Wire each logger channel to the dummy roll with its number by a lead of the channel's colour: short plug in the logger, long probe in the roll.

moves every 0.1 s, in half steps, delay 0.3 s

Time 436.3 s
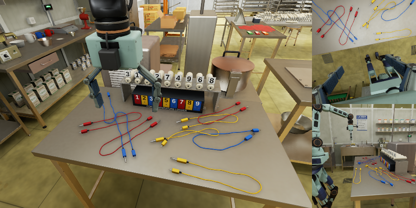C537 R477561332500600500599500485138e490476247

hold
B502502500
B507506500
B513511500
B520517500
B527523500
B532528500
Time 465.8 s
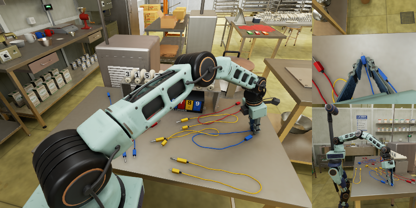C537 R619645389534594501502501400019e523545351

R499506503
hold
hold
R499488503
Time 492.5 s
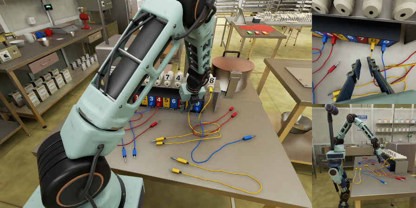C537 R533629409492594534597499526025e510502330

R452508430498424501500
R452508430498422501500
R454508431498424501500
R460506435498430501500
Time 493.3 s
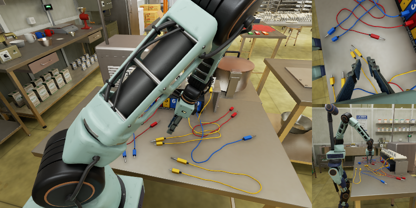C537 R512632379467594506517500599025e520504316

R497500497498496501500
hold
hold
R515514499500502500500
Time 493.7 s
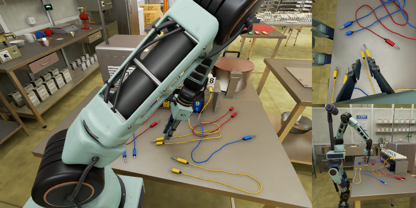C537 R508632373466594498494500600025e519503316

R527528499
R525542498501502502500
R513546500
R504542501
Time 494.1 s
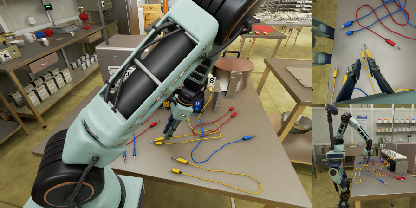C537 R510634373466594498494500600025e522506316

R500530500
R491518499
R480506498
R470500497
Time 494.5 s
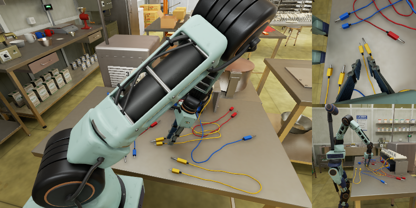C537 R512642373465594498495500600025e525511318

R464498499
R464500499
R470500497
R484500497
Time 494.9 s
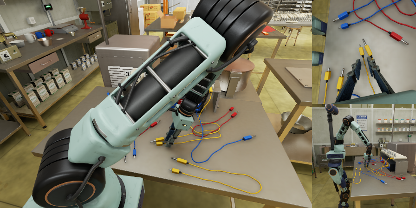C537 R508644373465594498495500600025e524511320

hold
hold
R500500500500500500475
hold
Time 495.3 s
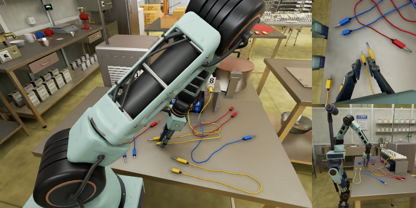C537 R502644372466594498495500600025e523509321

hold
hold
hold
hold
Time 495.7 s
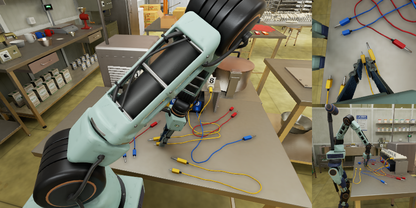C537 R502644372466594498495500600014e523509321

R501482502
R499460504
R497440516
R495430531500506500500
R498448551498532501500
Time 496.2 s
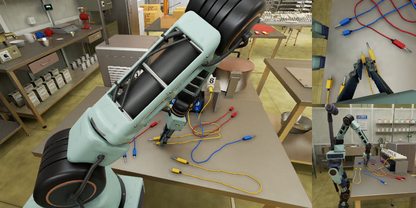C537 R503642373466594499495500600014e521507319

R498476566499562503500
R503494566501576502500
R505496559503578501500
R505494555500578500500
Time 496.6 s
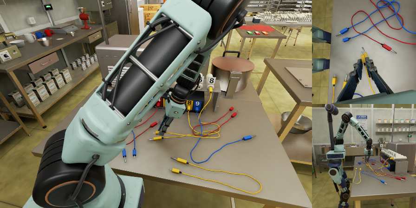C537 R502630381466594503511500599014e516501319

R506496557500578500500
R509496565500578500500
R510496568502578499500
R512496574502580499500
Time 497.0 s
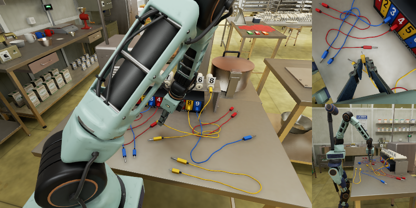C537 R503629394473594522565501576014e510498323

R511496578502578499500
R512496582499576498500
R512498580499572498500
R509514565501556497500
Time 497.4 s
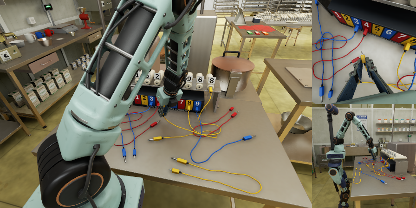C537 R505628407487593533594500535014e501495330

R507534542501536497500
R506544523502520499500
R503540509
R500524500500500500500
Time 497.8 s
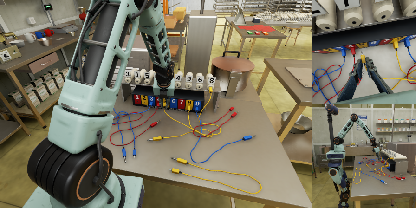C537 R508630425506593535598500482014e481499349

hold
hold
R500500500
hold
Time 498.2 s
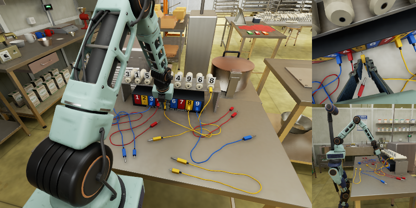C537 R508637427508593535597500476014e482502353

R501500502
R500498506499498498500
R501498510
R502500512
R504500511
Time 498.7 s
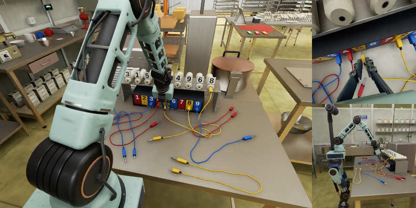C537 R508637427508593535597500476014e482502353

R503500516
R504500520
R506500523
R504500526502500499500
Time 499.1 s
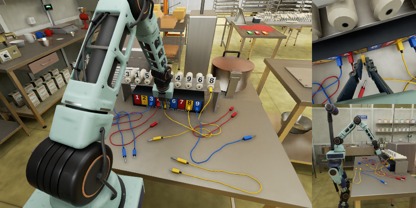C537 R509636430508593535597500477014e481504355

R506500530506500498500
R506498530
R508498537508500497500
R509498539
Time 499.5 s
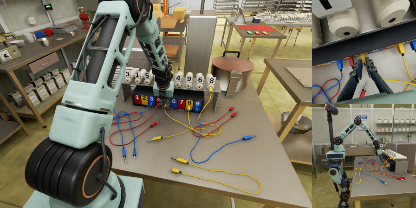C537 R509636432508594534597500477014e481505356

hold
R506498532
R504500520508500497500
R501500510
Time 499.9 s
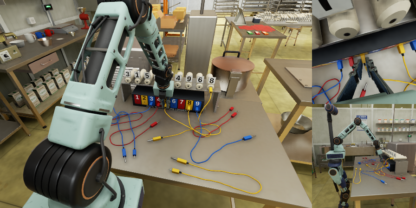C537 R509636432508594533597500477015e480506357

R501500504504500499500
R501500502
hold
hold
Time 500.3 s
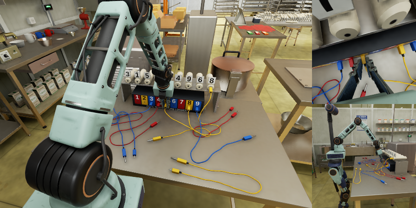C537 R509636433509593534597499477014e481505356

R501500502501500502511
hold
hold
hold
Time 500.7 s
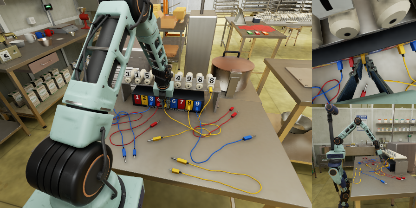C537 R509636433508593535597500477015e481505356

hold
R500500500
hold
hold
R498482494
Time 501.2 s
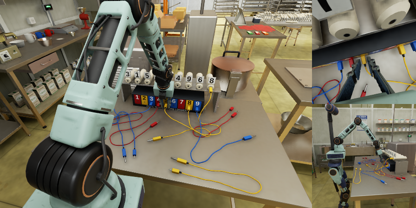C537 R509636433508593535597500477025e482505356

R494464487
R469454476
R441458467
R412476464499498498500
R396496465
